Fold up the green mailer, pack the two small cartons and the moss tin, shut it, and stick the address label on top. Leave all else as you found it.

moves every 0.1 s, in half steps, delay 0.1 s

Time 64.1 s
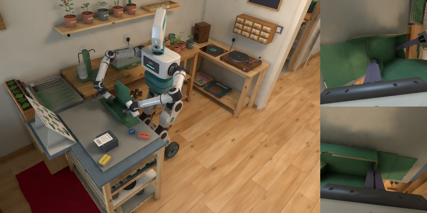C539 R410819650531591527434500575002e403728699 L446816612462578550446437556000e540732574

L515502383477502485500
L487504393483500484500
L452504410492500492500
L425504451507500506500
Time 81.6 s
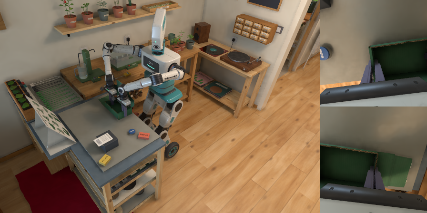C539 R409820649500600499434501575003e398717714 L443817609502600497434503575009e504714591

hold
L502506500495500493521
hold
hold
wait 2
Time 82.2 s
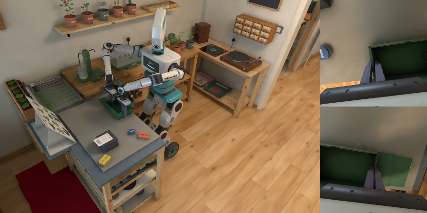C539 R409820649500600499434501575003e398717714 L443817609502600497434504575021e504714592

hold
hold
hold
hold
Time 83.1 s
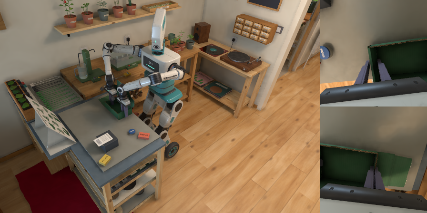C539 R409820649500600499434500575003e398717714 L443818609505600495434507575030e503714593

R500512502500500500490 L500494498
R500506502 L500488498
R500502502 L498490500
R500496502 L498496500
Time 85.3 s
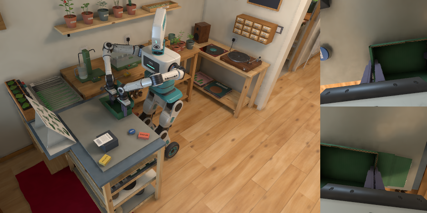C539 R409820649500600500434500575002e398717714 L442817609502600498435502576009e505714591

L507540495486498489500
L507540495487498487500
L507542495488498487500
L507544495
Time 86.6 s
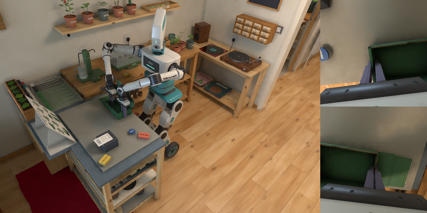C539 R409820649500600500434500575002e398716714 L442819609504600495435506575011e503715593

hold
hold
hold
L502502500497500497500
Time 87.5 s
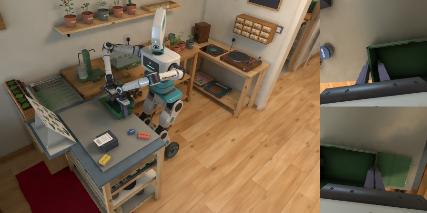C539 R409820649499600500434500575002e398716714 L443819609507599492435511575026e500715595

L497484503505500503500
L494466507510500508500
L494460507515500514500
L495466505519500516500
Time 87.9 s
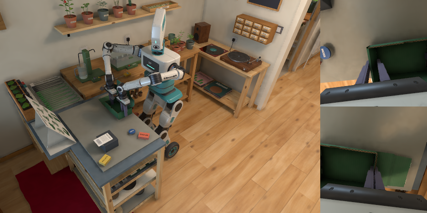C539 R409820649500600499434501575002e398716715 L442815610503600497434504575026e503713593

L497476503524500520500
L500484502529500525500
L500488500531500527500
L500490500533500526497
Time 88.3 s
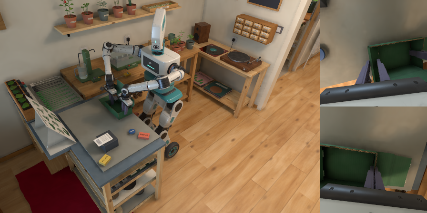C539 R409820649500600499434501575002e398716715 L442810610486598516436478573027e517714583

L500494502533500526508
L500496500533500528500
L500496500533500528500
L500496498533500528500
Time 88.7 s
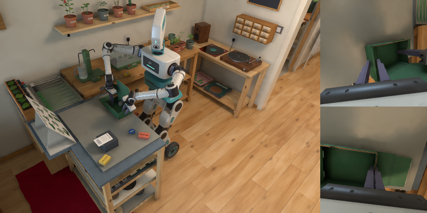C539 R409820649500600499434501575002e398716715 L442808610464583542445445563025e537729574

L500496498531500527500
L502496498531500527500
L502496498529500525500
L502498498524498522500
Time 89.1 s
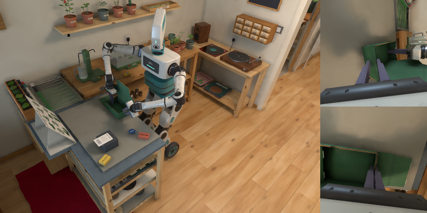C539 R409820649500600499434500575002e398716715 L442807610451565557457424549025e546739573

L500500500513498513500
L500502502505500503500
hold
hold
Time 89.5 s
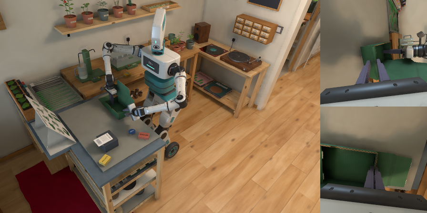C539 R409820649499600500434500575002e398716714 L443807609446556562463417542025e551746574

hold
L500508502
L497516503
L497522503
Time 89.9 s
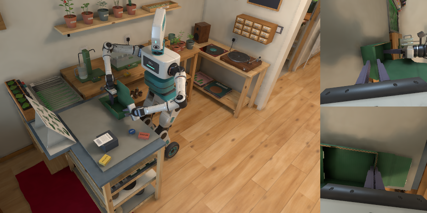C539 R409820649499600500434499575002e398716714 L442808610446556562463417542026e550747574

L500528502
hold
L500526502
L500522502498500498507
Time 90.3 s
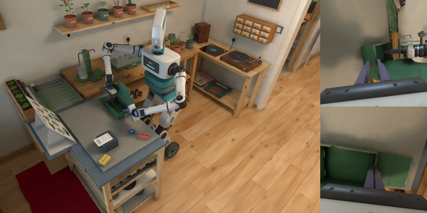C539 R409820649499600500434499575002e398716714 L442809610445555563464417541028e550748574

hold
hold
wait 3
L500506500e500488498
L502492498
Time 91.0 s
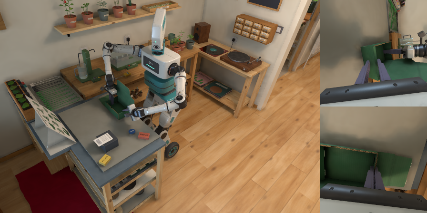C539 R409820649499600500434499575002e398716714 L442809610445555563464417542028e550748574

L500490498
hold
L500500502
hold
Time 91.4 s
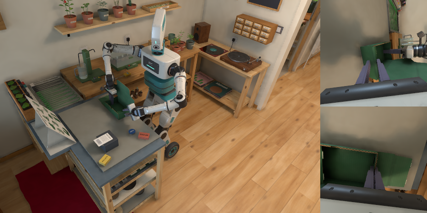C539 R409820649499600500434500575002e398716714 L443807609446556562463417542026e550745574

hold
hold
R502500498500500498520 L500504500
hold
L500504502
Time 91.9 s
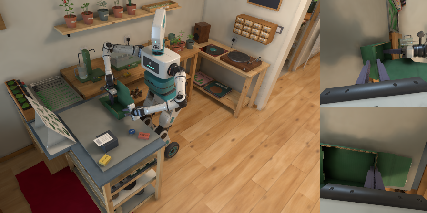C539 R409820649499600500434499575002e398716714 L443807609446556562463417542026e550746574

R500494500
R498468500500500498500
R498438498501500494478 L500504500
R504416491500502490500
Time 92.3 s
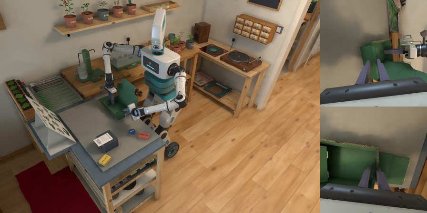C539 R409815649501600500434500575022e398715715 L443807610446556562463417542026e550746574

R515412477498502483500
R542440448486502468500
R568476425475504456500
R576514416471506455500e488560489
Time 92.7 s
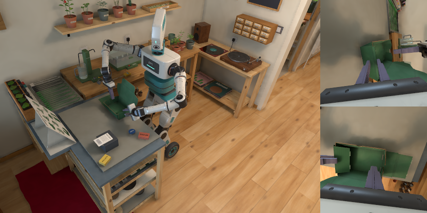C539 R416799640519598493437518575000e398712718 L443807610446556563463417542026e550746574

R572538415472506461500e493568478
R564548424476506468500
R553548438483506474500
R536542457489504485500
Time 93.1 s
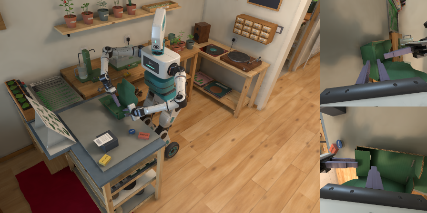C539 R431807624544586475449547572000e396726713 L443807610446556563463417542026e550746574

R522536472495502495500
R519532478
R519530478
R522522474
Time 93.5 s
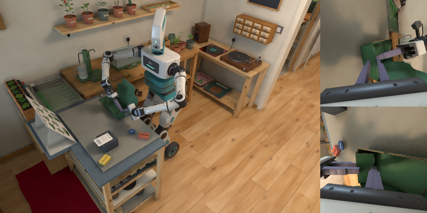C539 R436814618548583472452552571000e398734708 L442808610446556562463417542026e550746574

R526522473
R529522471
R531522470
hold
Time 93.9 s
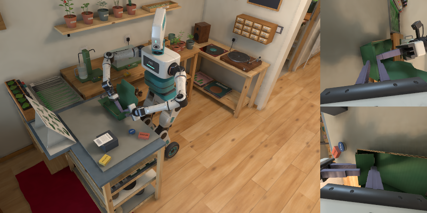C539 R437815615547584472452551572000e400735705 L443808608445558561461418543026e551745574

R527520477
R527520481
hold
hold
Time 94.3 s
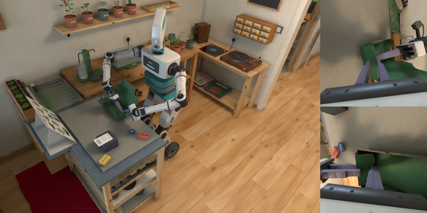C539 R438815614547584472452550572000e400735703 L444808607445558560461419543026e551745574

hold
hold
hold
L490500518
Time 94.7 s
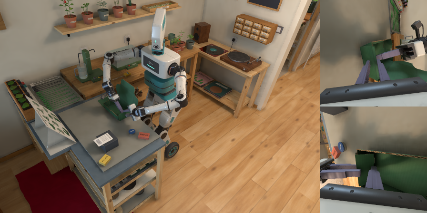C539 R438815614547584472452550572000e400735703 L444808607445558560461419543026e551745574

hold
hold
hold
hold
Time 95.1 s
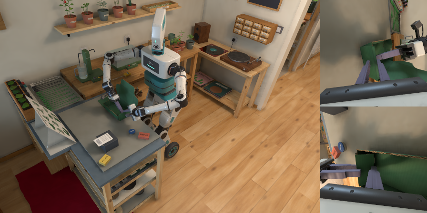C539 R438816613547584472452551572000e401736703 L444808607445558560461419543026e551745574

R524514485
hold
hold
hold
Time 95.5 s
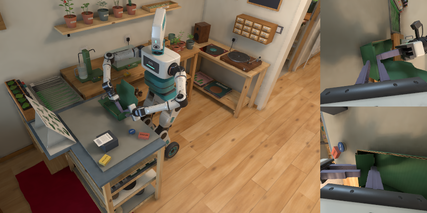C539 R438816613547584472452551572000e401736703 L444808607445558560461419543026e551745574

hold
hold
hold
hold
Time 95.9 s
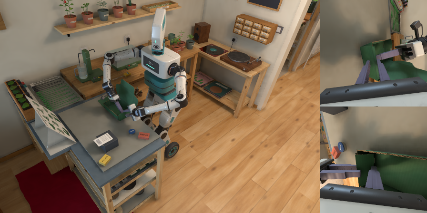C539 R438816613547584472452551572000e401736703 L444808607445558561461419543026e551745574

hold
hold
hold
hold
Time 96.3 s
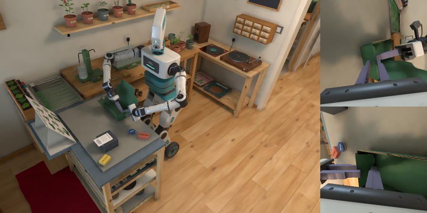C539 R439816613547584472452551571000e401736703 L444808607445558561461419543026e551745574

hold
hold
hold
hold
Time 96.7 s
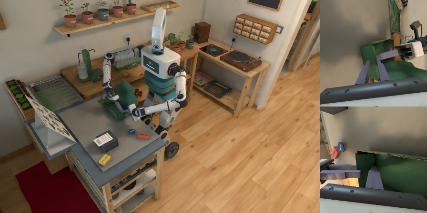C539 R439816613547584472452551571000e401736703 L444808607445558561461418543026e551745574

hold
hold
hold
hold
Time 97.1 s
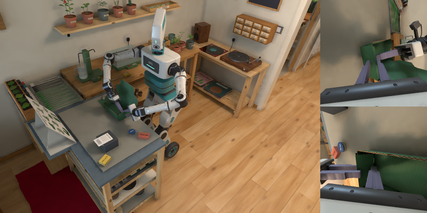C539 R439816613547584472452551571000e401736702 L444808607445558561461418543026e551745574

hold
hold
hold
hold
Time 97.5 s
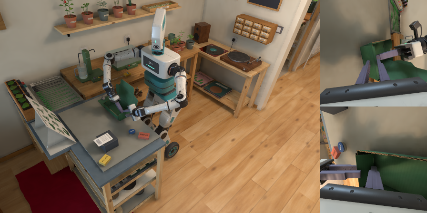C539 R439817612547584472452551571000e401736702 L444808607446558561461418543026e551745574

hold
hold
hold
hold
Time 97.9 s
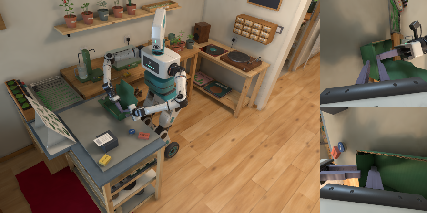C539 R439817612547584472452551571000e401736702 L444808607446558561461418543026e551745574

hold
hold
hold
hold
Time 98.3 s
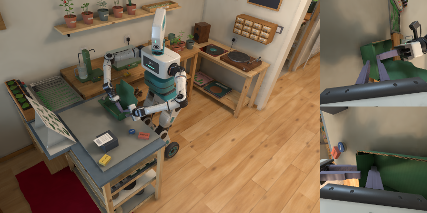C539 R439817612547584472452551571000e401737702 L444808607446558561461418543026e551745574

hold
R506498501498496498500 L493500515503500503500
R498492508498494498500 L496500509503498503500
R494486511498494498500 L500500502502496502500
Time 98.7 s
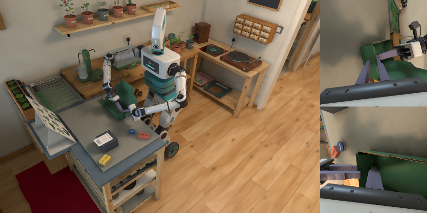C539 R439817613548584473451551571000e401737702 L444808608445557561461418542026e551745574

R489486512498494498500 L500502498
R492492508 L500514500502498500500
L498526502
L498528502
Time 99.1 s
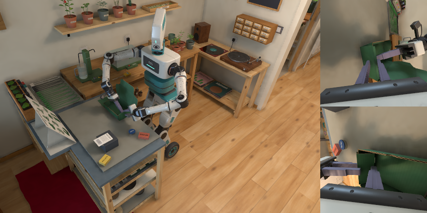C539 R437814615549583473449552569000e400736704 L443808608443555561462416540028e553746574

hold
L500526500
hold
hold
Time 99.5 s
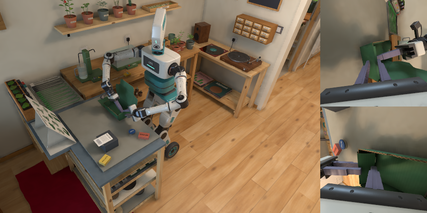C539 R438814615549583473449552569000e400736704 L443808608442554561463416539029e552747574

hold
R497504497
hold
R497506497
R497504497
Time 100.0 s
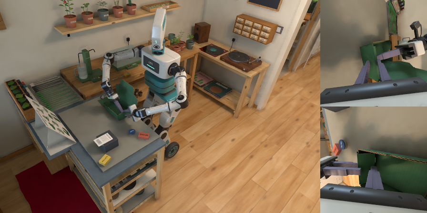C539 R437815615549583473449552569000e400737704 L443808608442554561463416539029e552747574

hold
hold
R482484515505500507500 L502512498
R466466535509498514540 L502500498
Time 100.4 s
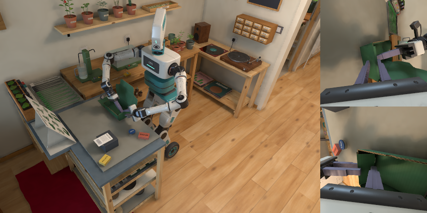C539 R437814615549583474449552569000e400737704 L443808608442554561463416539029e552747574

R451448555512496521540 L502498500
R440442569517496526540
R430450577521496535540e502416527
R424468584526494542540e510420519
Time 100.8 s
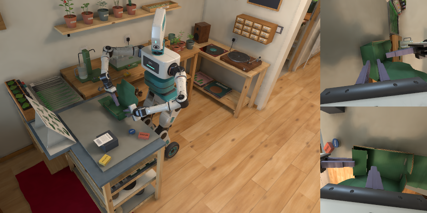C539 R425803628533593483440534572008e398724711 L444807608443556560461417540026e553745574

R422492583525494544523e511438517
R428516576520496541500e509456514
R452542553512498527500e503488505
R476562525506500511500
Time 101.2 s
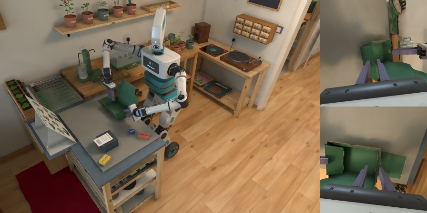C539 R409803645503600498431503573042e399710716 L444807608443556560461417540026e553746574

R492566508
R500554500502500500497
R502532498
R503512497
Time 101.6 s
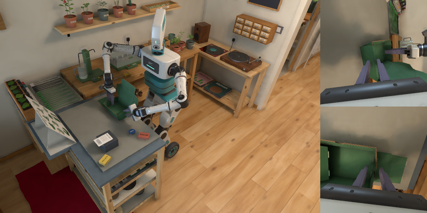C539 R408816647501600501431500573042e399715713 L444807608443556560461417540026e553746574

R503500497
R503500497498500502497
hold
R500500500500500500497
